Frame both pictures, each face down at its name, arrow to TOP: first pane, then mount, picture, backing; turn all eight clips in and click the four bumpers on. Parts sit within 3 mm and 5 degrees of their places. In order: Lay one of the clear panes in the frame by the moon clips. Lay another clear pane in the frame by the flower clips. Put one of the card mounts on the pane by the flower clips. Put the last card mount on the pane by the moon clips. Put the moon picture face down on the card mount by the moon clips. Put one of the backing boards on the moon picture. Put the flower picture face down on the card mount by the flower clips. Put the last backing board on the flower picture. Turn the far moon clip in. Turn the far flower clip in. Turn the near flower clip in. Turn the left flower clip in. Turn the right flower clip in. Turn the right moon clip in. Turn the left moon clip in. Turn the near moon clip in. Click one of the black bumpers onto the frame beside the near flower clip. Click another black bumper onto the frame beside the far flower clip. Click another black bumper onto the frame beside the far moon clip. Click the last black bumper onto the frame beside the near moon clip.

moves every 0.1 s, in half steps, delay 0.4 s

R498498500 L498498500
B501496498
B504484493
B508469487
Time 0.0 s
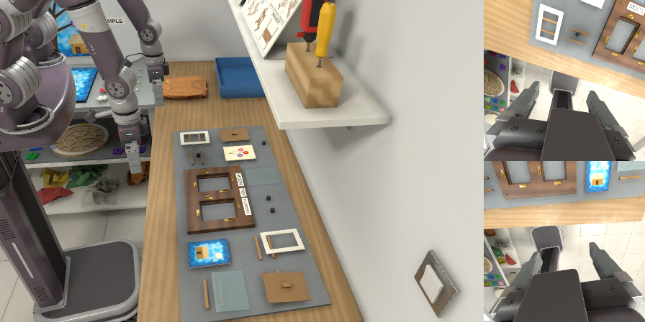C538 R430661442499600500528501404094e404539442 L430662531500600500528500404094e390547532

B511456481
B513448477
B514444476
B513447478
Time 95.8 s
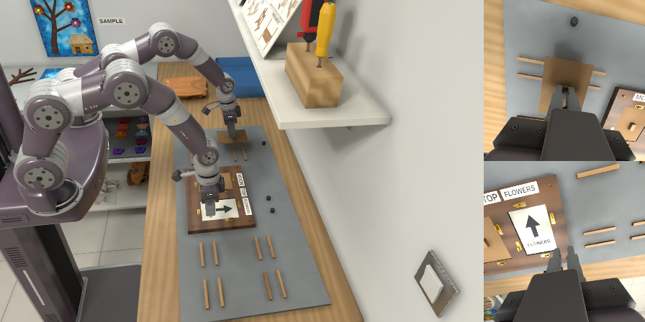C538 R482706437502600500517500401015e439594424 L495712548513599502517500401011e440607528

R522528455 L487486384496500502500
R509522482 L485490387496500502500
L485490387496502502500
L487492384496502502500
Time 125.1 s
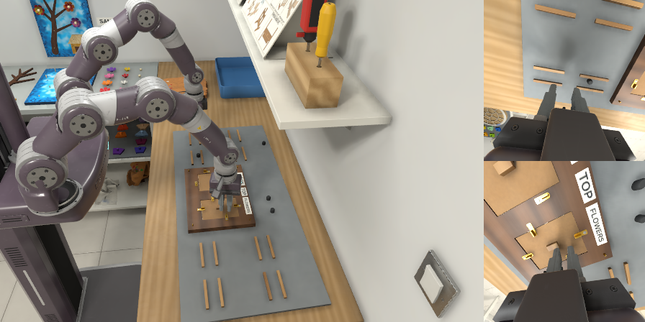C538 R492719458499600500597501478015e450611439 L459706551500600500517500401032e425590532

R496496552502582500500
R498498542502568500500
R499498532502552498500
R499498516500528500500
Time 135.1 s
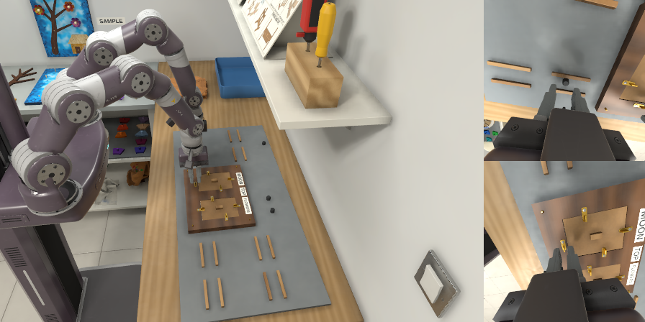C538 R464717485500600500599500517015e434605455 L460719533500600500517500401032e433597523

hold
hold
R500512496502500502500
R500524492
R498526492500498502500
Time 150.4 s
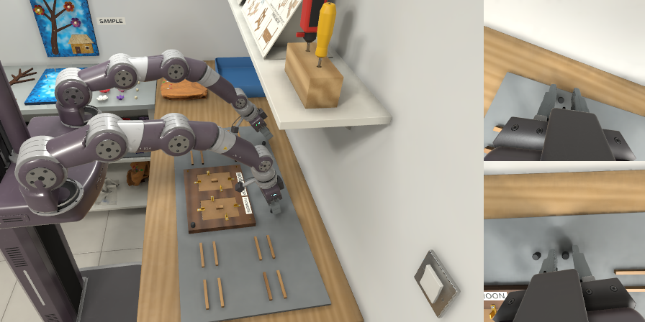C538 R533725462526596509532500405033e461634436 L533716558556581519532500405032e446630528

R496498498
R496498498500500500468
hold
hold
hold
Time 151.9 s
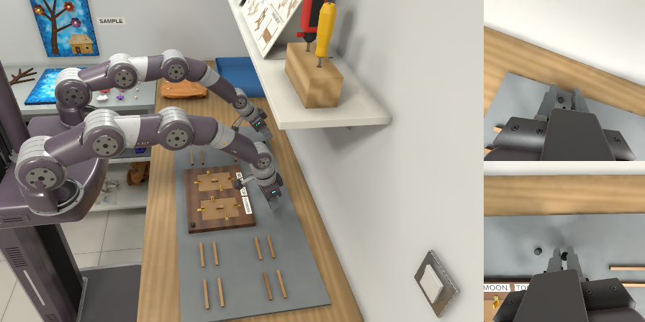C538 R530718460526596511538500408014e459622433 L533716559556581519532500405032e446630528

R457506470498476502500
R473516481500486500500
R486514493500494500500
R496504496500498500500
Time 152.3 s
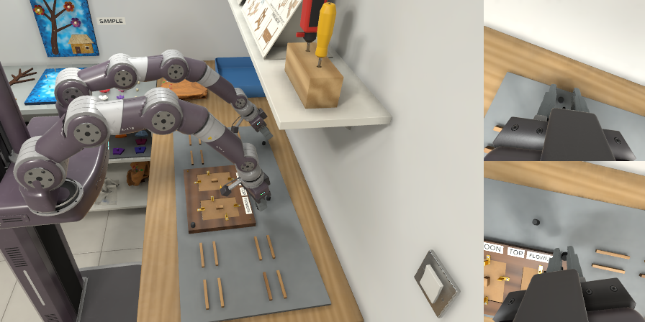C538 R518713451523596516558500419014e454610427 L533716558556581519532500405032e446630528

hold
R498498498
hold
hold
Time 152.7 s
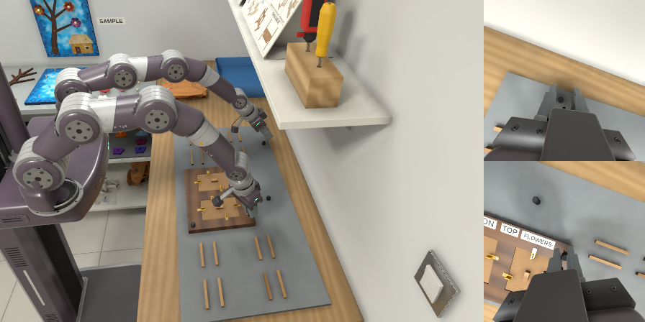C538 R513716448521596518566500424014e454610425 L533716558556581519532500405032e446630528

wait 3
R500508504 L490514498
R500518508 L484532497
R500514506 L486536497
L492526498
R498502498 L494518498
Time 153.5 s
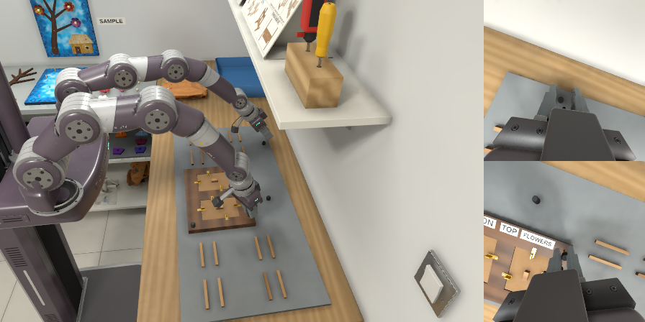C538 R513716447521596518566500424014e454611425 L533716558556581519532500405032e446630528

R498506498 L496514498
R498510498
R498510500 L498500498500502500468
R498512500
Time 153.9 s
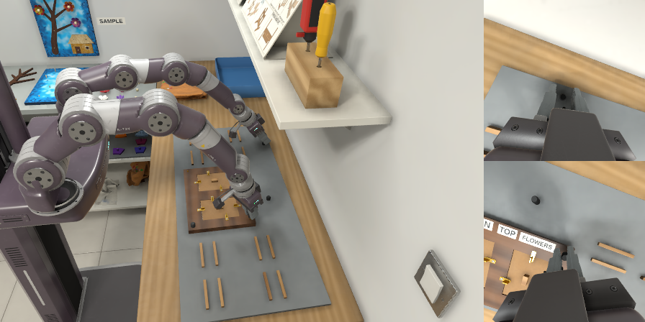C538 R514718449521596518566500424014e455613426 L531723558556581519532500405032e446634529

R498512500 L496498500500500500500
R500514500
R500520500
R500526500
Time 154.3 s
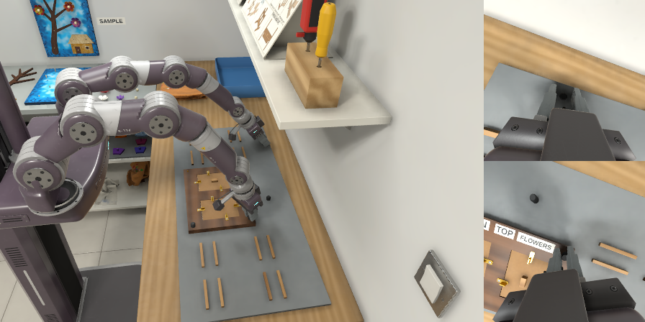C538 R514721449521596518566500424014e455615426 L530725558556581519532500405014e446635529

R500528500
R500526502
hold
R498514500
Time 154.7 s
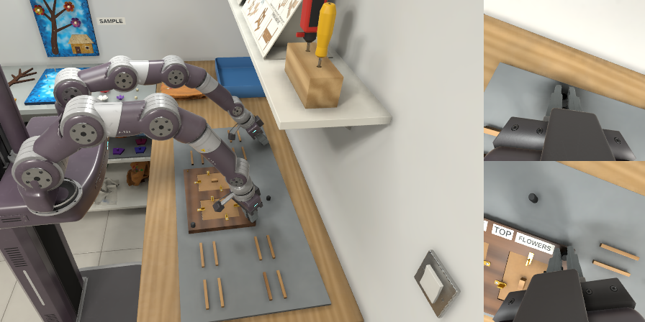C538 R514722449522596518565500424014e456616426 L530724558556581519532500405013e446635529

R498504498
R498496500
R498490500 L498498498
R498488500
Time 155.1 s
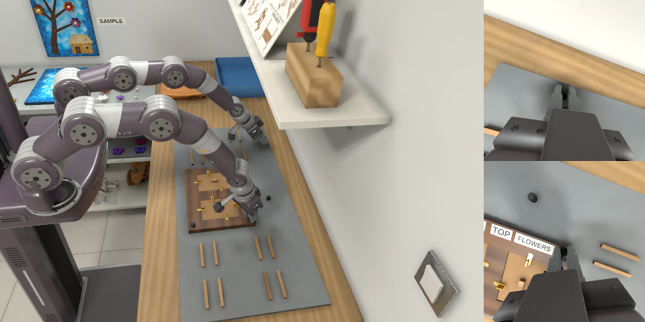C538 R514722449521596518566500424014e456616426 L530725558556581519532500405013e446636529

hold
hold
hold
hold
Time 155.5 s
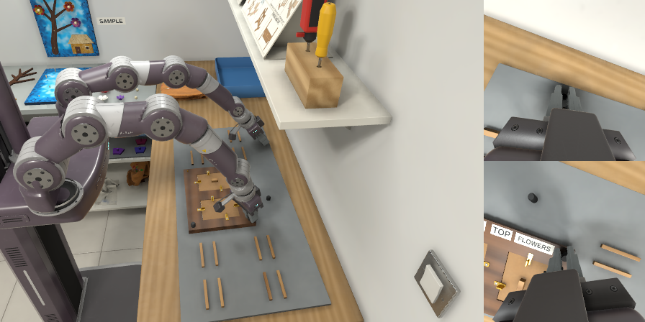C538 R514722449521596518566500425014e456615426 L531725558556581519532500405013e446635529

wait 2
R498500500 L496472496500502500500
R498504500500500500513 L494448490500506500500
R498502498 L485448475498518500500
L474468459500528500500
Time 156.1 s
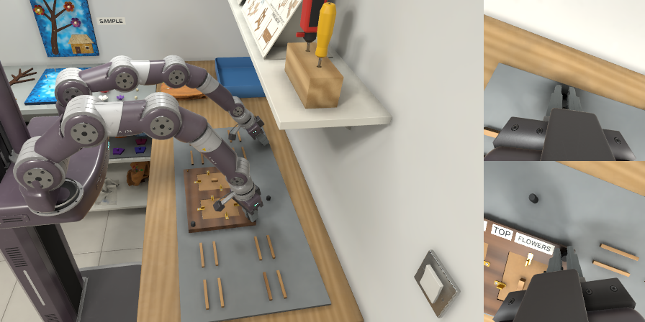C538 R514721449521596518566500425014e455615426 L530725558556581519532500405013e446635529

Re504504500 L470476449500534500500e480470495
L463476435500544500500
R498498500500502500506 L455476422500556500500
R500478502 L448478412498562500500
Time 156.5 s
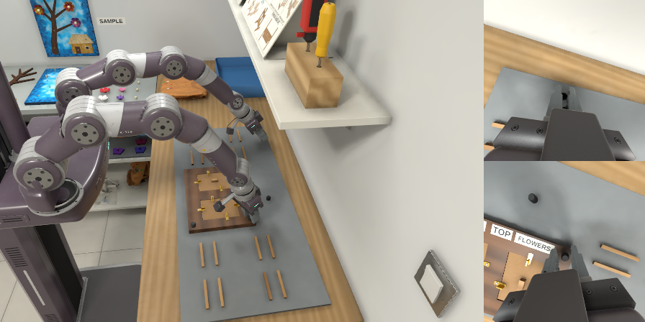C538 R514722449521596518566500425027e456615426 L528717554557581514524500403013e445627528

R504462508502502498500 L446482410498562500500
R519460533504510496500 L446488412498562500500
R537472561506518494500 L446492412498562500500
R547482576508522492500 L444496414498562500500
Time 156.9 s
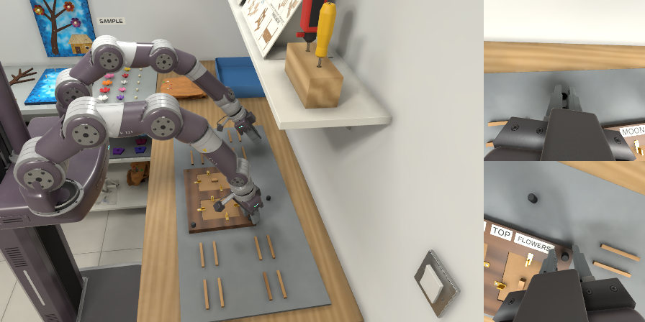C538 R514721449521596518565500424033e456614427 L519712538558581491485501401013e436620525

R551486580508524490500 L447500420500558500500
R549490578507524488500 L460512442500542502500
R545496574505524488500 L477524465498524502500
R532508553506516492500 L489522482498512500500
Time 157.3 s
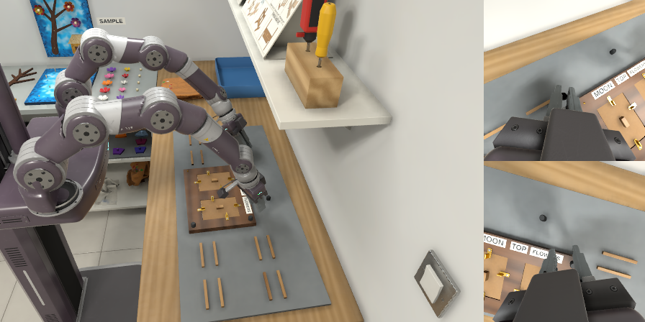C538 R521715460527595518556500417033e455615432 L508710520549581467444500417013e431617523

R517518529504508496500 L494510492
R506516510502504498500 L496500496
R500508502
hold
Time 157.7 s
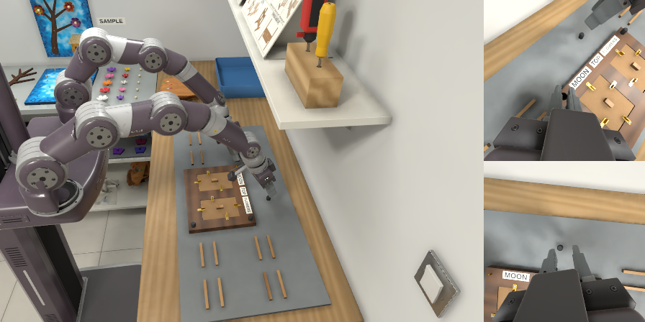C538 R529714474535592517543500410033e456621439 L503714512541581457428499430013e431619522

hold
hold
hold
hold
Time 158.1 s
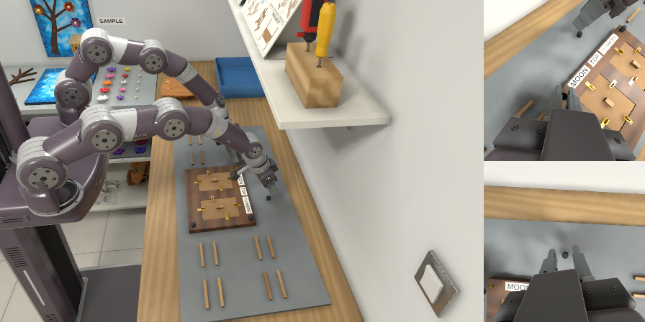C538 R531717476536592517541501409033e457626441 L503715511541581457428500431013e431620521

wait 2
R494516500500500498500 L496510500502500500500
R492534500 L492518500
R492536500 L494518498502502500500
R496524500 L498512498
R496516500 L498510498
R498512498 L498510500
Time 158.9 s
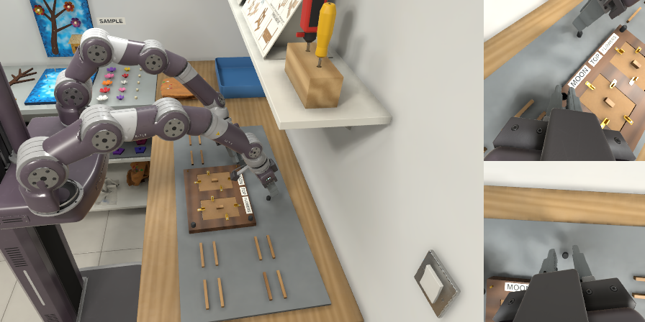C538 R531720476537591517541500409033e457629442 L502716511540581457428500431013e431621521

R498508498500498500500 L498510500
R498502498500498500468 L498512498
L500514496
L500520496
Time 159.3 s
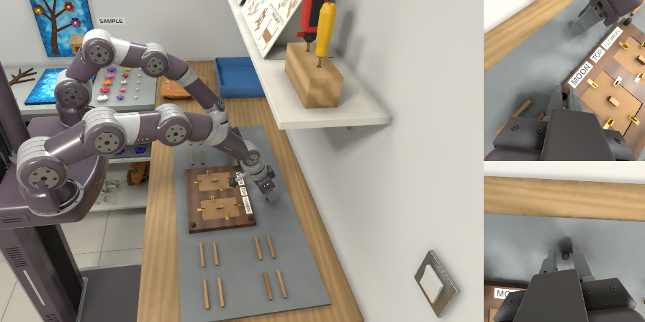C538 R530725477537591517541500409033e457631442 L502719511540581457427500432013e432623522

L502526494
L502530494
hold
L502502500500500500500
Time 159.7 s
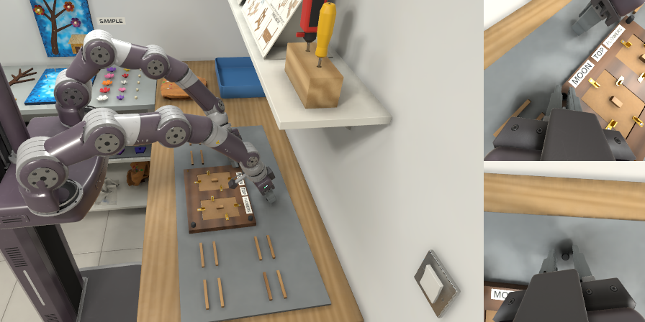C538 R530726476537591517542500409033e458632442 L502721511541581457427501432013e432624522

hold
hold
hold
hold
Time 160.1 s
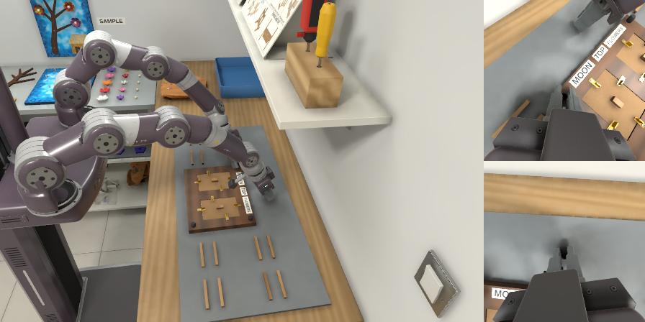C538 R530725476537591517542500409013e458633442 L502721511541581457427500432013e433625522

L498498498
L498496498
L498494498
hold
hold
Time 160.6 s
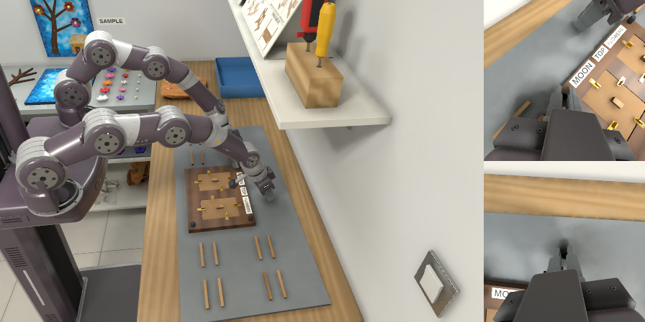C538 R530725476537591517542500409013e458632442 L503721511541581457427500432013e433625522

hold
hold
R494476500500498500500 L498486500
R486454505500494500500 L498474500
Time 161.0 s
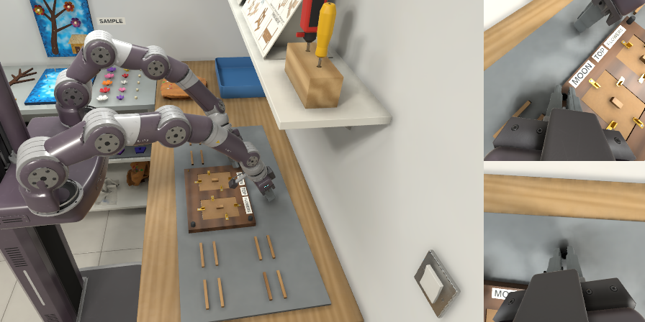C538 R530725476537591517542500409013e458632442 L503721511541581457427501432013e432625522

R461450516500480500500 L496472498
R433466527500466500500 L494480498500498502500
R417476534500458500500 L494488498
R411482536500454502500 L496494498500500500500
R410484538498452502500 L498498498
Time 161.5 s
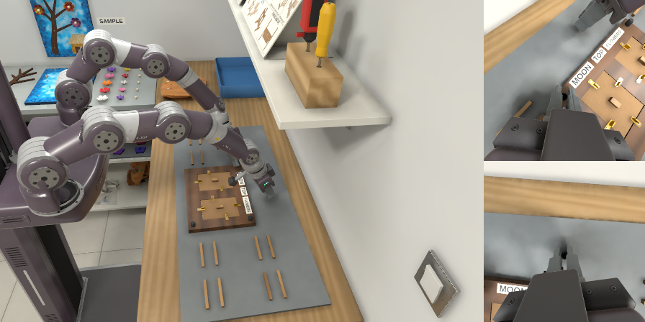C538 R529721477537591518544500410013e457628442 L503718512541581457427501432013e432623522

R410486538500452502500
R409488536500454502500
R409490536500452502500
R407490536500452502500
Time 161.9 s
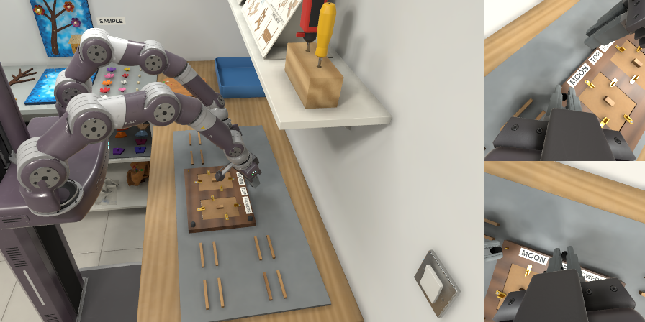C538 R511715484530591528570500428013e449614443 L502716511540581457427500431013e431620521

R407492536500452502500
R407494534500452502500
R409496534500452502500
R409496534500452500500
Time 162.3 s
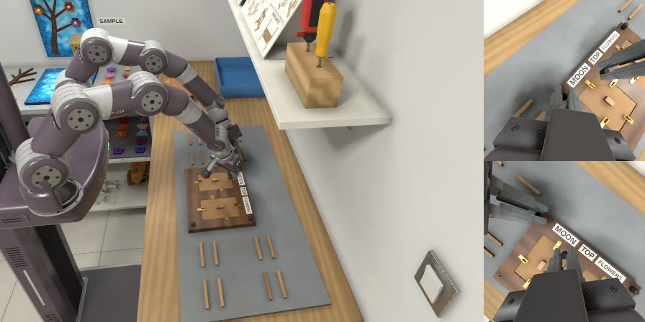C538 R493713492518591536590499456013e441609445 L502716511540581457427500431013e431620521

R407498534500452500500
R409500534500454502500
R415504530500458502500
R441514521500470502500
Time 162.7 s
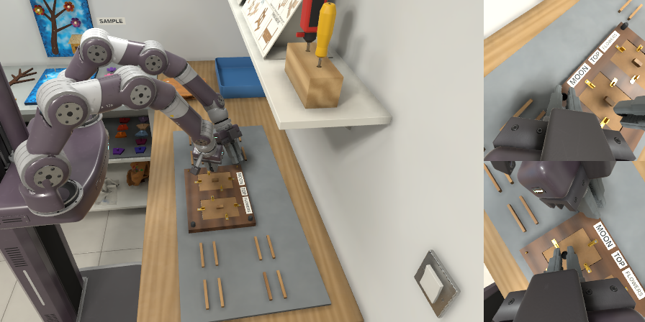C538 R474712499505591540599500489013e434607447 L502716511540581457427500431013e431620521

R466522511502482502500
R486520503
R494508500
R498500498500500498500
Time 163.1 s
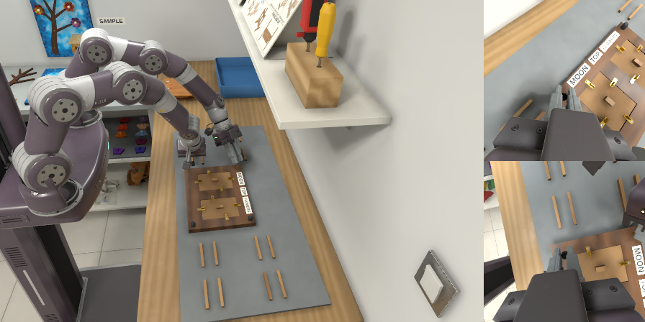C538 R456713506492592539598500520013e428608451 L502716511540581457427500431013e431620521

R498498498
hold
hold
hold
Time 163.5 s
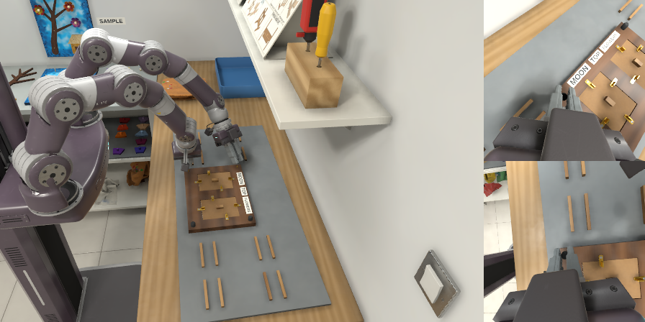C538 R453716507489591540597501525013e429610452 L502716511540581457427500431013e431620521

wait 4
L500510498
L502522498
L502518498
hold
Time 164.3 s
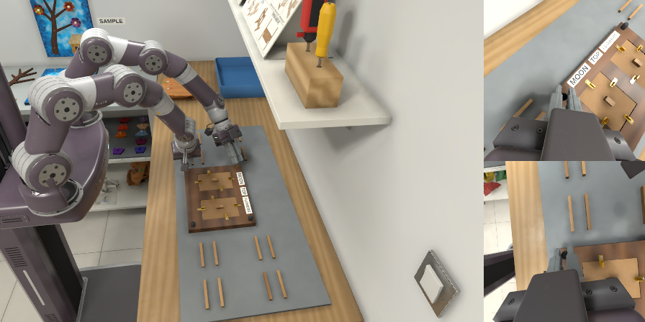C538 R453716507490591539597500525013e428610452 L502716511540581457427500431013e431620521

L498502498
L498504498
L498506498
L498506500
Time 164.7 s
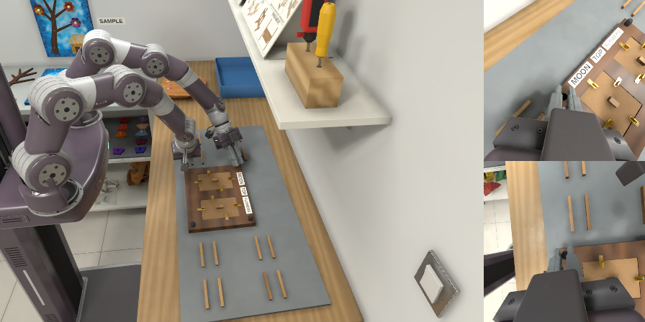C538 R453716507490591539597500525013e428610452 L503719511540581457427500431013e432623522

L498504500
hold
L498498498
hold
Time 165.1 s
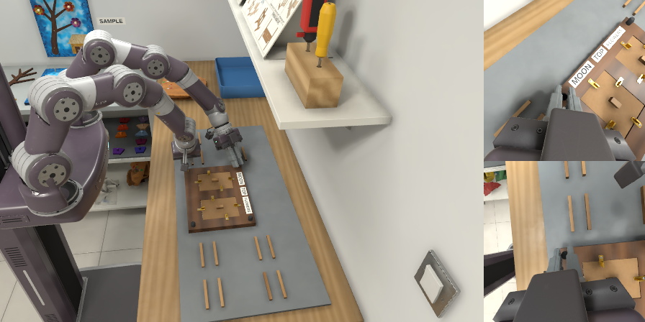C538 R453716507490591539597500525013e428610452 L503721511540581457427500431013e432625522

L498498498500500500511
hold
hold
hold
hold
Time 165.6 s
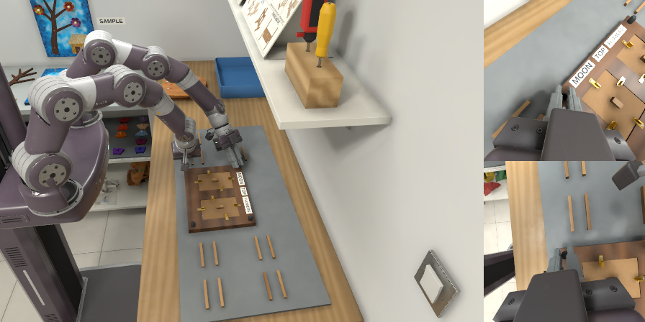C538 R453716507490591539597500525013e428610452 L503721511540581457427500431019e432625522

hold
L498496498
L498488498
L498480498
L500476498
L498478496
L498484496
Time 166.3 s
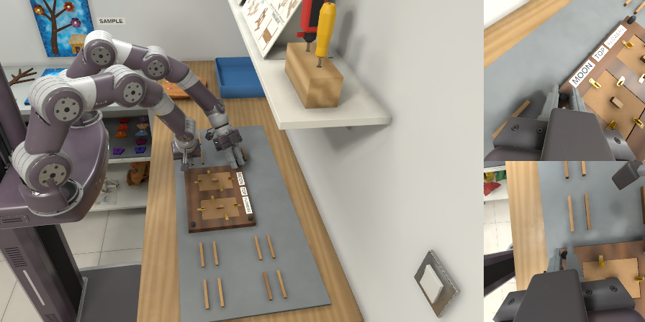C538 R453716507490591539597500525013e428610452 L503720511540581457427500431024e432624522

L498494498
hold
L500498498500500500476
hold
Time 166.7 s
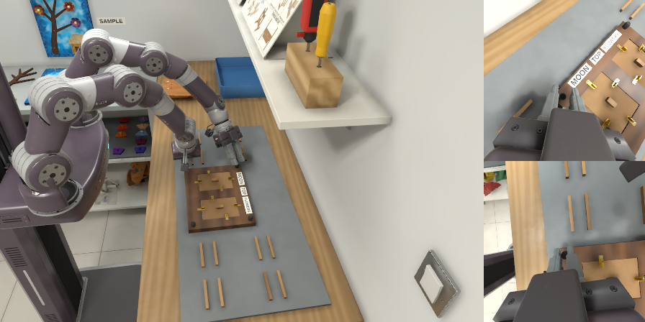C538 R453716507490591539597500525013e428610452 L503717511541581457428500431024e431621521

L498498498
hold
hold
hold
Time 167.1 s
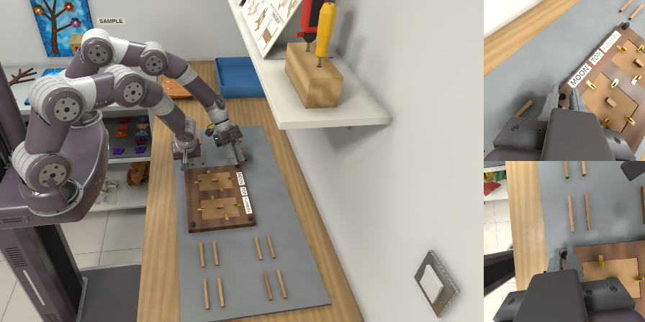C538 R453716507490591539597500525013e428610452 L503717511540581457428500431000e432621521

hold
L500500498
L500502496
L500506496
L500510496
L500512496
L500520494
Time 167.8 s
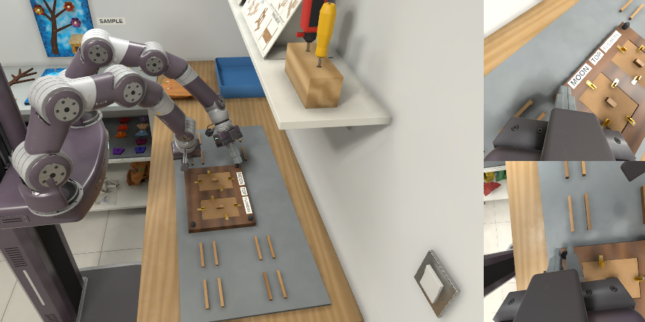C538 R453716507490591539597500525013e428610452 L503717511540581457427500431000e432621521

L502524494
L502528494
L502528494
L502526494
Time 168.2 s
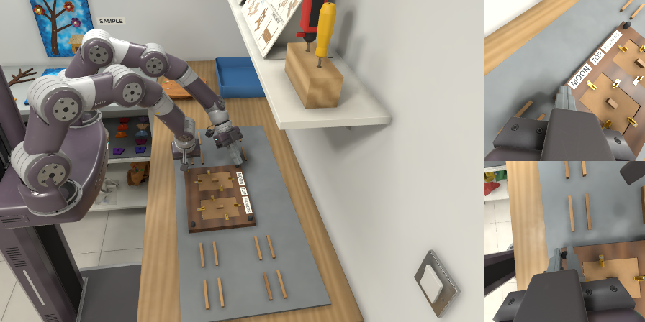C538 R453716507490591539597500525013e428610452 L503718511541581457428500431000e432623521

L500516496
L498506498
L496496498
L496488498500500500526
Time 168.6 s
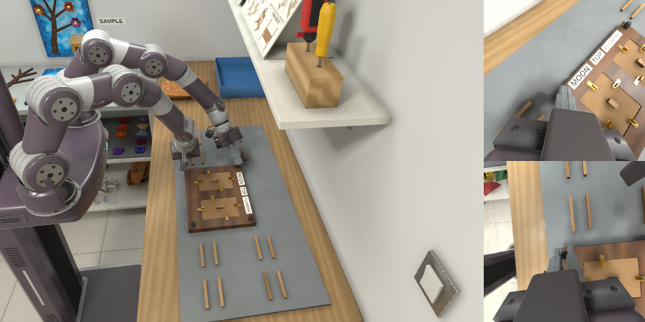C538 R453716507490591539597499525013e429610452 L503718511541580457427501431000e432624521

L498486498
hold
L496496498
hold
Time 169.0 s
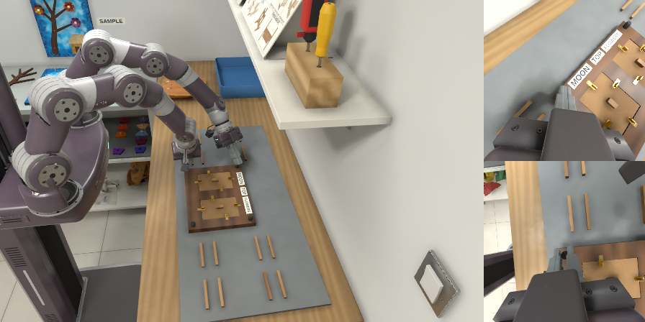C538 R454716507490591539597500525013e429610452 L503717511540581457427500431016e432622521

hold
L500500498
L498508500
L496516500
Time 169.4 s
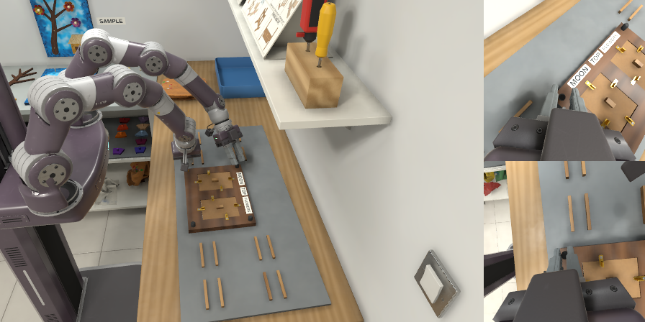C538 R453716507490591539597500525013e428610452 L503716511541581457427500431026e432621521

L496520500
L498518500
hold
L498502498
hold
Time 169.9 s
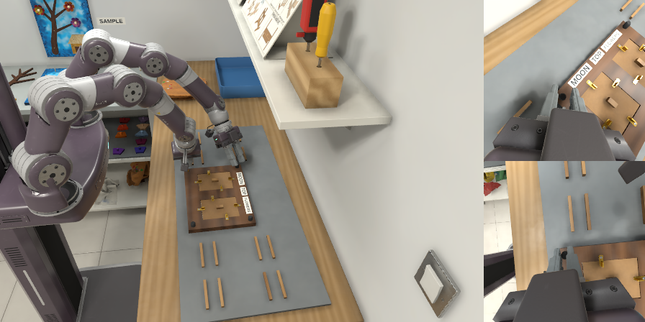C538 R453716507490591539597500525013e428610452 L503718511541581457427500431026e432623522

L498498498502500500474
hold
hold
hold
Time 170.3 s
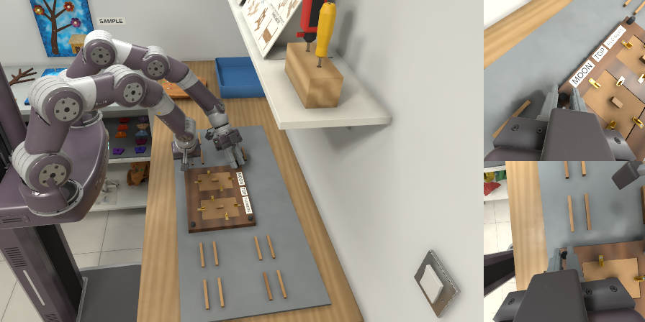C538 R453716507490591539597500525013e428610452 L503721511541581457427500431026e432625522

hold
hold
L498496496
L500492496
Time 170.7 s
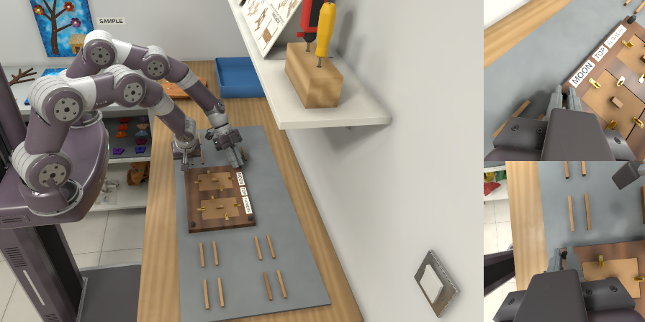C538 R453716507490591539597500525013e428610452 L503721511541581458427500431013e432625522

hold
hold
hold
hold
hold
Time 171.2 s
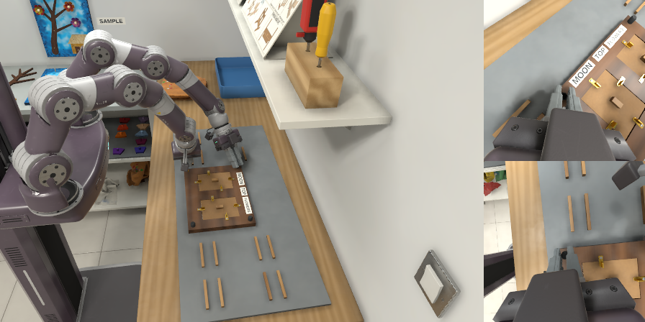C538 R453716507490591539597500525013e428610452 L503721511540581458427500431013e432624521

hold
hold
hold
L498498498
L498500498500500500513
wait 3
L498496498500498500540
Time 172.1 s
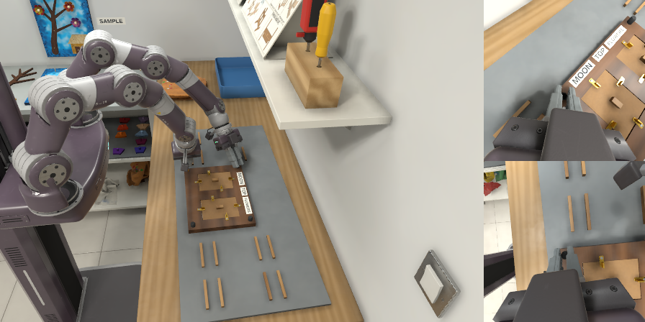C538 R453716507490591539597500525013e428610452 L503721511540581458427500431015e432625521

L498478500500498500540
L494458504502492504538
L489448518506476510500
L479450535509458518500
